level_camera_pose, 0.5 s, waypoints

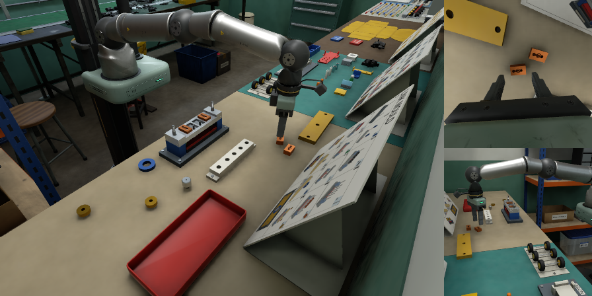R 185 461 679, -1 100 0, -25 0 -97, 54. Camera 516, 0 63 78, 100 0 0
R546615420499600500475500403054

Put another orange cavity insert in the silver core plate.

R546624420500600500476500403054
